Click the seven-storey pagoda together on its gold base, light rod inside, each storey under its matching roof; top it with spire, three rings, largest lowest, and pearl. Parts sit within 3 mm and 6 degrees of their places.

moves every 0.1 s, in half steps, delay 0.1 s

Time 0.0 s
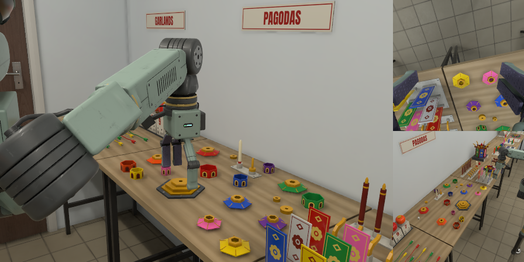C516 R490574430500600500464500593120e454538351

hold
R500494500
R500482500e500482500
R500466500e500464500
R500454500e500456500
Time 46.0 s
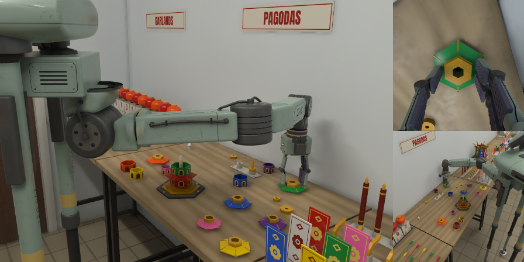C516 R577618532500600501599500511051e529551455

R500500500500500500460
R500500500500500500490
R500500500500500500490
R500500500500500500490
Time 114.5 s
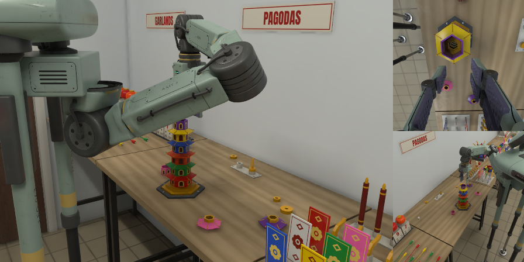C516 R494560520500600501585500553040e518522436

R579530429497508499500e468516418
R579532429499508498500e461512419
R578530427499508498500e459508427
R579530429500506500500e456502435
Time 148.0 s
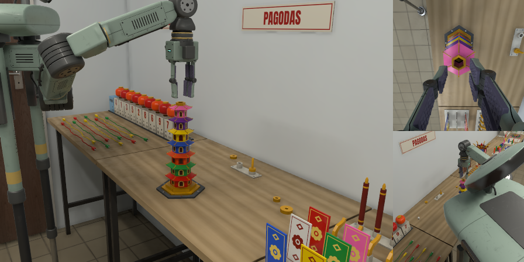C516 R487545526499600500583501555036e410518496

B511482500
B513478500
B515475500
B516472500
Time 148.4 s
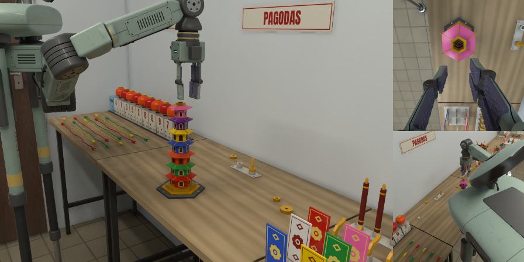C516 R492545519499600500583501555036e414518490

B518470500
B519467500
B521465500
B522463500
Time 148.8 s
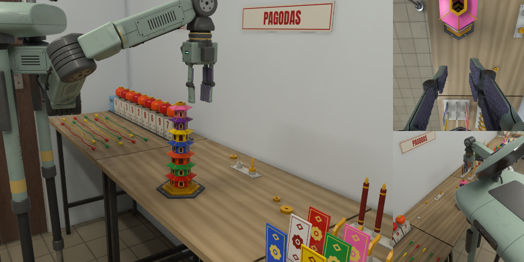C516 R501545507499600500583501555036e423518478

B523461500
B523460500
B524458500
B526457500
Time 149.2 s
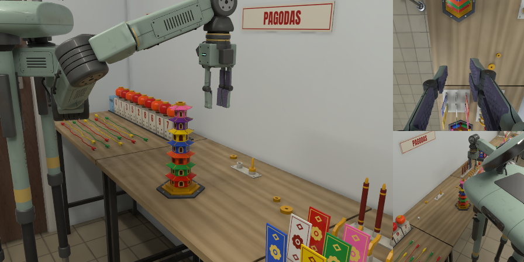C516 R512545490499600500583501555036e434518462

B526457500
B526455500
B526456500
B526456500
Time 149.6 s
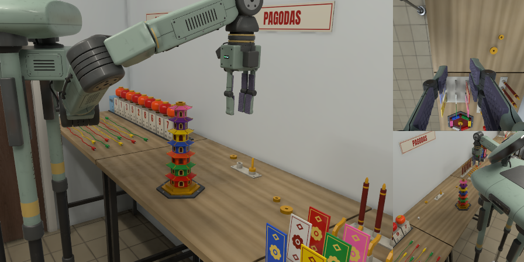C516 R525546472499600500583501555036e446518443

B526456500
B525457500
B525458500
B524460500
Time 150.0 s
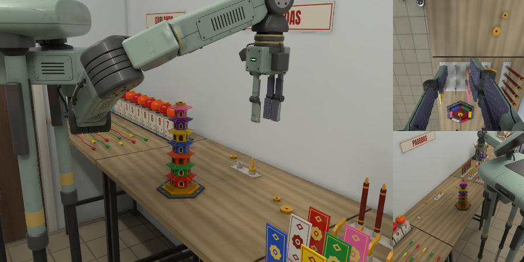C516 R539546451499600500583501555036e462518420

B523460500
B522463500
R498500501 B521465500
B519467500
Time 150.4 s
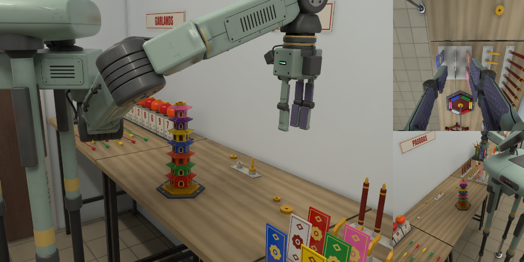C516 R549545437499600500583501555036e471518408

B518469500
B516472500
B514475500
B513479500
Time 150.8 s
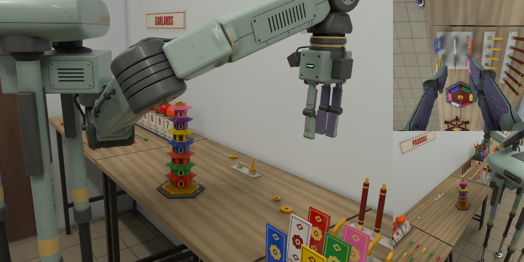C516 R558546423499600500583501555036e480518395

B511482500
B509485500
B507488500
B505492500
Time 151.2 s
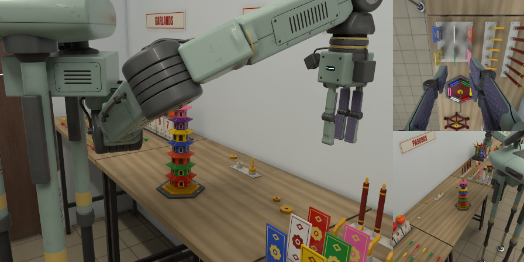C516 R563546416499600500583501555036e485518387

B502496500
hold
hold
hold
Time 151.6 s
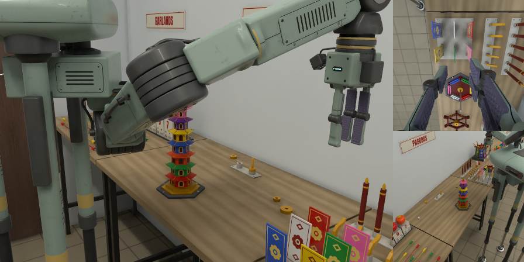C516 R564546414499600500583501555036e487518385

hold
R499504512
R497510529
R496520554
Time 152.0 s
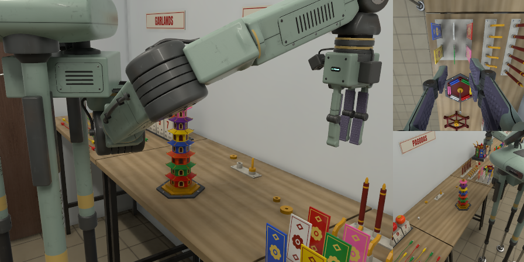C516 R564547416499600500583501555036e487518385

R495528574
R492534591
R491538598501500497500
R491540603
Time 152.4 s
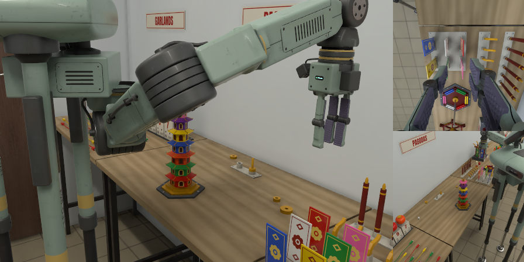C516 R562554435500600499583501555036e491519387

R490538601
R491538603e539492528
R490538601
R490538601
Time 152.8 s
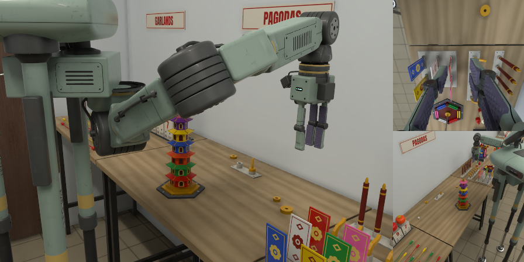C516 R560561455500600499583500555036e497518391

R490540601e565528535
R492540600e569534539
R492540600
R491538598
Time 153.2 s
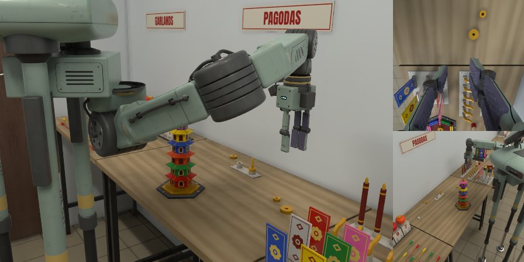C516 R558570477500600499583500555036e510522399

R490538604
R491538598e558524562
R492538600e564540569
R491540603
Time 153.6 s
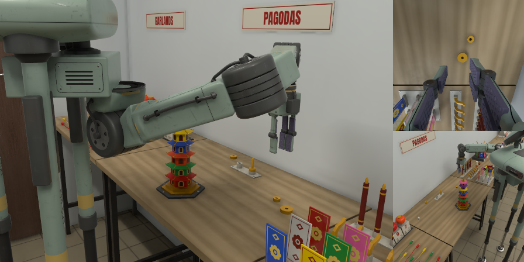C516 R555580502500600499583500555036e526526417

R491540603
R491538598
R490538601
R491538598
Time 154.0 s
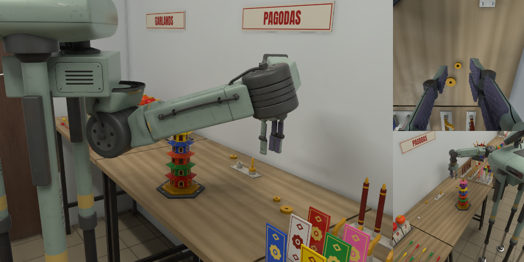C516 R553588522500600499583501555036e533529431

R491538598
R493538602
R493538598
R491536594
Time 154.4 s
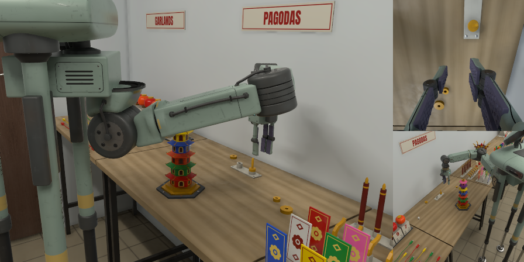C516 R551597546500600499583501555036e539534457

R492532582
R495522561
R498512537
R501504515
